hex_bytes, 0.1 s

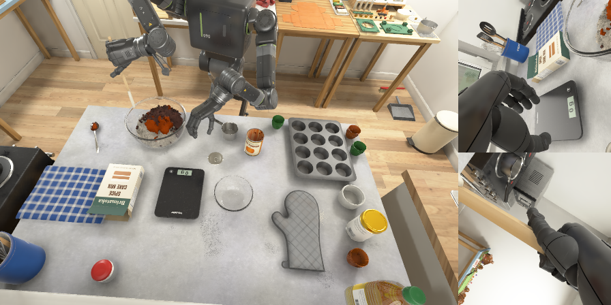R -406 483 765, -73 23 64, -64 10 -76, 0, tips 65 98 76, 23 44 58, 5 45 53, -13 42 47, -28 38 45. L -78 673 565, -4 92 -40, 94 17 30, 44, tips 15 -17 124, 21 -76 125, 4 -76 125, -12 -77 122, -28 -79 109. Base. Camera 865, 3 82 57, 100 -4 0

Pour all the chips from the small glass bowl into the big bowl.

800800800800800800FFF8008008008008008008008008008008008008008008008957AE7F78868B08E089B800800800800800800800800800800800800800800800800800800
